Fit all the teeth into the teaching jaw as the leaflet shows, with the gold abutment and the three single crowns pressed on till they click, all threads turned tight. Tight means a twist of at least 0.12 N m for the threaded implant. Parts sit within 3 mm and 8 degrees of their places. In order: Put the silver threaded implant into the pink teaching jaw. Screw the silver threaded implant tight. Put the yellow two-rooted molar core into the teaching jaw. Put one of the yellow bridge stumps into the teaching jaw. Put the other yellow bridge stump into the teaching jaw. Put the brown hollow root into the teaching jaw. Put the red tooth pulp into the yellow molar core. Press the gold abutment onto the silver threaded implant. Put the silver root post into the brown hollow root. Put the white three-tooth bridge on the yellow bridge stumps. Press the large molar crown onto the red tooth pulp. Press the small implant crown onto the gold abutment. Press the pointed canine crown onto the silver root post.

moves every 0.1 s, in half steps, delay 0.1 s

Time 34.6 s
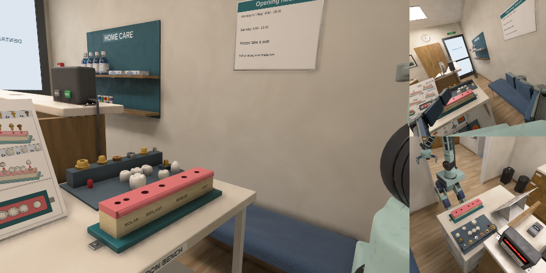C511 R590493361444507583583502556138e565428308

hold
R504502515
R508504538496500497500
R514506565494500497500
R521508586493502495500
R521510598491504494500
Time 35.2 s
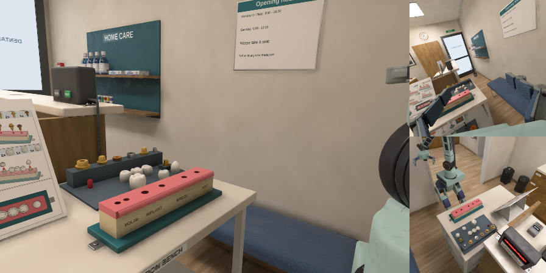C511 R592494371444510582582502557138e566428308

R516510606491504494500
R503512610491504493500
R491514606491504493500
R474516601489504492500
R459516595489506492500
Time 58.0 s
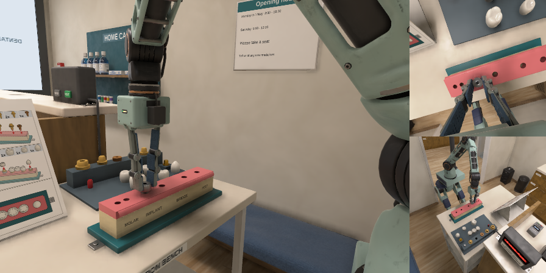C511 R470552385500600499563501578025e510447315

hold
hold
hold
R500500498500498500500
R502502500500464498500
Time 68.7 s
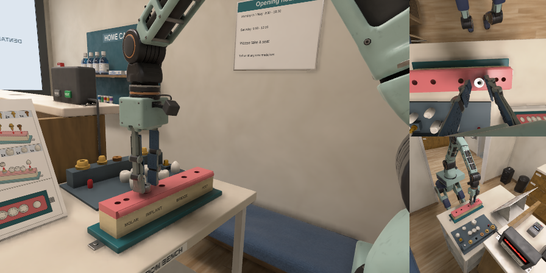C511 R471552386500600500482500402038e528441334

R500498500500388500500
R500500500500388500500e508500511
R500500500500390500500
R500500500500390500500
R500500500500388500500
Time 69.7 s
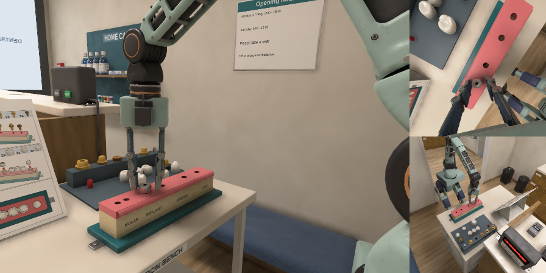C511 R471552386501600500597499523038e534441342

R500500500500392500500
R500500500498424500500
R500500500498470502500
R500500500
R500500500500500500462
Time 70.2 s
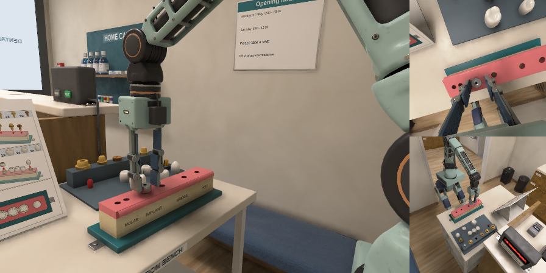C511 R471552387500600499563500577038e537441346

hold
R500500500
R504500503502502500500
hold
hold
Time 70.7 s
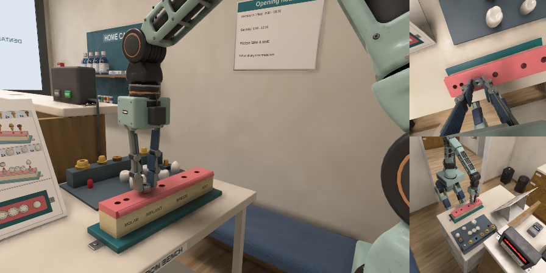C511 R471552386500600499563501577025e537441346

R503500505500546498500
R503500505500590498500
R503500505500608498500
R503500505500608498500
R503500505500608498500
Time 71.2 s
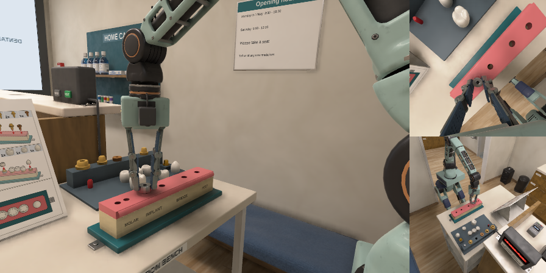C511 R471552386500600499596501527025e535441343

R505500505500612498500
R505500505501610496500
R505500505501610496500
R505500505501610496500
R505500505500612498500
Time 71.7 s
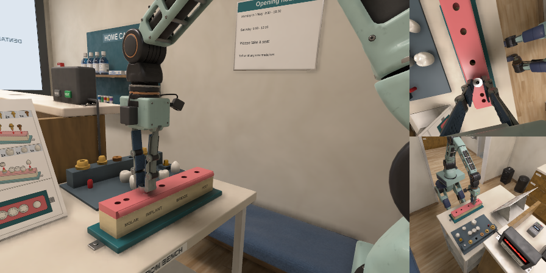C511 R471552386500600499566500425025e531440338

R505500505500610498500
R505498505500610498500
R505498505501610496500
R505498505500612498500
R505498505500610498500e481502479
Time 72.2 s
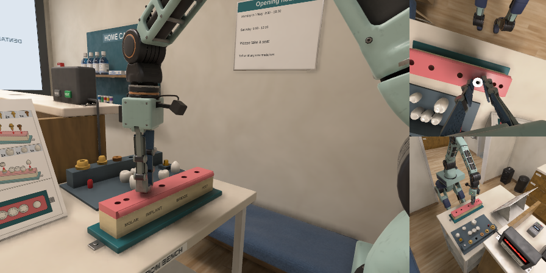C511 R470552386500600500482500402025e528440335

R505498505500610498500
R505498505500610498500
R505498505500610498500
R505498505500610498500
R505498505500610498500
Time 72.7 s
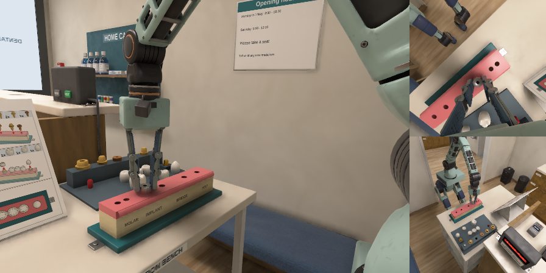C511 R470553386500600499404500473025e523441329

R505498505500610498500
R505498505500610498500
R505498505502610498500
R504498503503610496500
R503498505501610496500
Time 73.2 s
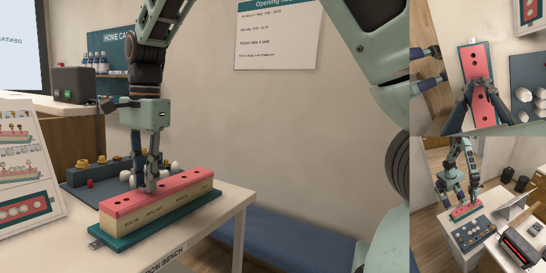C511 R470553386499600499419500559025e520442325

R503498505500612498500
R505498505502612498500
R503498505502608498500
R503498505502596498500
R503498505502582498500
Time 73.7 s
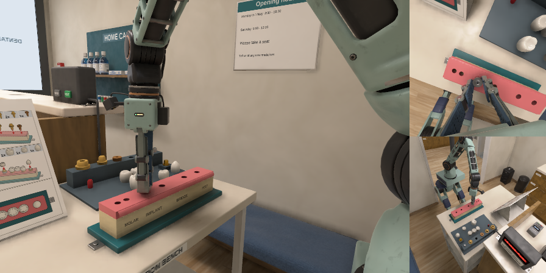C511 R470553385500600499513501599025e513445319

R503498505500566498500
R503498505500554498500
R503498505502544498500e484510485
R503498505502538500500
R505498505502532498500
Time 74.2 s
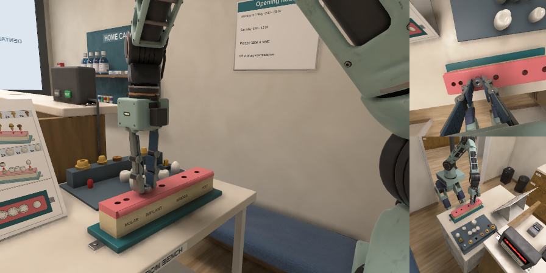C511 R470553385500600499554501584025e510447317

R503498505502526498500
R503498505500518498500
hold
hold
R500500500500500500500
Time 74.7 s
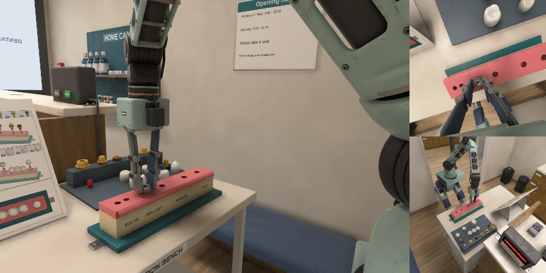C511 R470553385500600499565501576025e509448315

hold
hold
hold
R500500500500500500513
hold
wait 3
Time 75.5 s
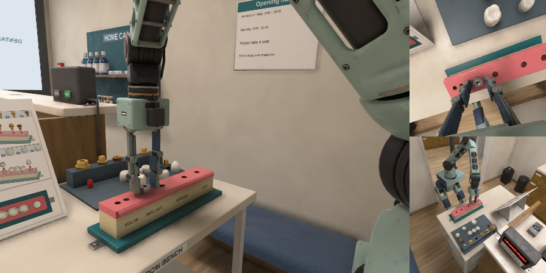C511 R470553385501600499565500576038e508448315

hold
R501480504502502500500
R499462508504504503500
R478460521507504507500
R454470537512506512500
R431480552517510519500
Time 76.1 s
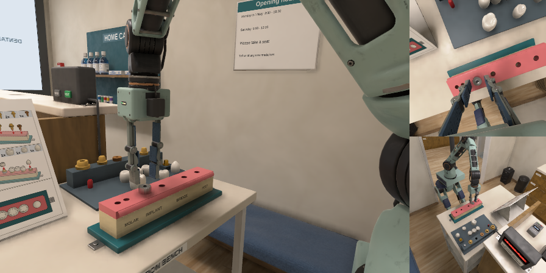C511 R469547387498600502567500574038e510446315

R420486560523510524518
R419492562525510524500
R419496562526512524500
R424498561528512525500
R426498557528512525500
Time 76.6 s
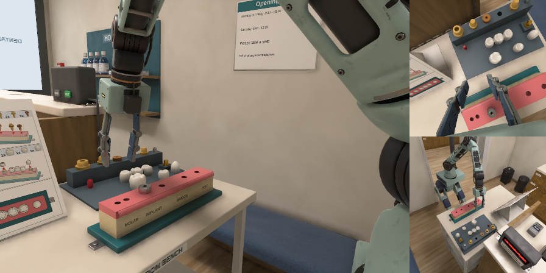C511 R446543404478594525575500567056e504452316

R424498559528512525500
R422500558529512523500e456544487
R419504562529512521500e445560487
R419508562529512521500e443570491
R432514558525510518500e452566498
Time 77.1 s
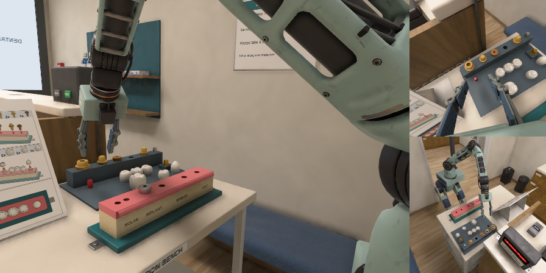C511 R427543419466581548581500559056e495461314

R448518546520506513500e461560502
R469518529513504508500e473544502
R486516514e484528499
R495508505
R500504502502500502500
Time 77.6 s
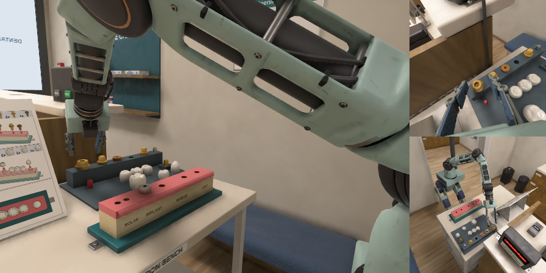C511 R415547429462570561584500554056e486475314

hold
hold
hold
R494516499
R490530500498498498500
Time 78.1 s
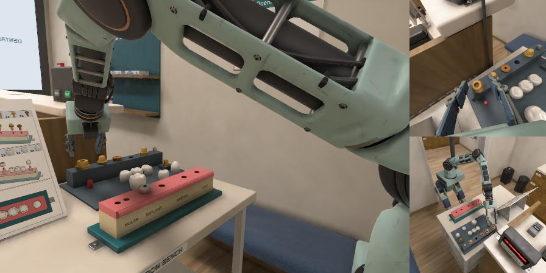C511 R415548429461569561584500554056e486475314

R488538502
R489534504
R491526503
R497516504
R500508502
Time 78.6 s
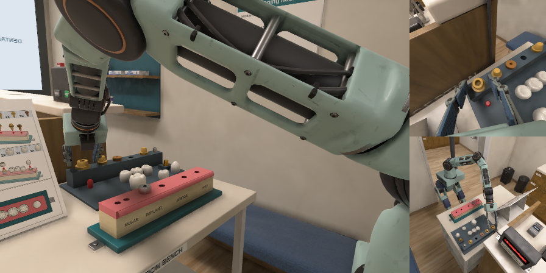C511 R412556430461570560584500555056e483481317

hold
R500500500
R500500500500500500460
R500500500500500500460
R500500500500500500460
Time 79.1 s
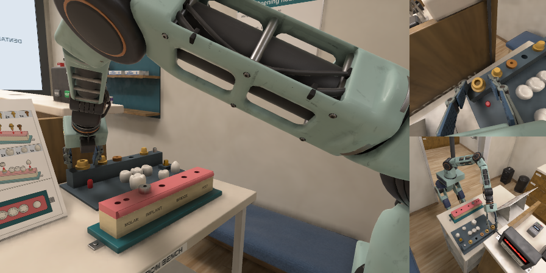C511 R412557430461570560584500555055e483481317

R500500500500500500460
R500500500500500500490
R500500500500500500490
R500500500500500500490
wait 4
R500476500
